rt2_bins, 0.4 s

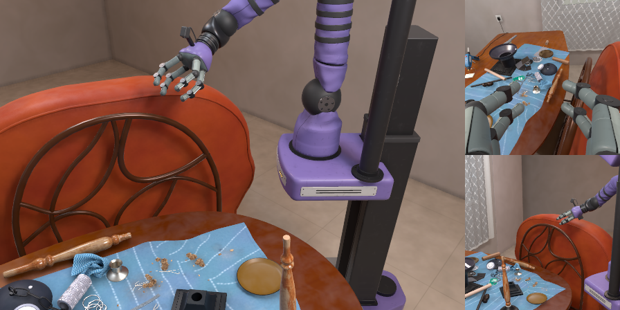R 483 140 384, 54 68 -49, 76 -64 -5, 59, tips 18 -39 147, 18 36 147, -18 36 147, -18 -36 147. Camera 356 1116 769, -3 -86 -51, -100 3 1

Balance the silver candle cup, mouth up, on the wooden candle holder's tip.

0 151 184 85 111 143 121 158 128 131 128 128 126 128 128 126 128 128 130 128
